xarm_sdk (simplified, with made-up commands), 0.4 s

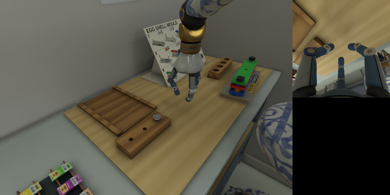R 452 110 114, 0 0 -100, -94 -33 0, 42, tips 0 -29 147, 25 14 147, -25 14 146. Base. Camera 203 545 425, 60 -58 -55, -72 -69 -5
arm.set_servo_cartesian([452.5, 109.6, 114.5, 179.9, -0.2, -70.7])
arm.set_gripper_position(249)
arm.move_thumb(0.0, -29.0, 146.5)
arm.move_index(24.8, 14.1, 147.0)
arm.move_middle(-25.0, 14.2, 146.4)
base.move(0.0, 0.0, 0.0)

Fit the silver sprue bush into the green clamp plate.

arm.set_servo_cartesian([471.8, 157.1, 106.6, 180.2, -0.2, -54.1])
arm.set_gripper_position(250)
arm.move_thumb(0.0, -28.9, 146.5)
arm.move_index(24.9, 14.3, 146.9)
arm.move_middle(-24.3, 14.3, 146.3)
base.move(0.0, 0.1, 0.0)
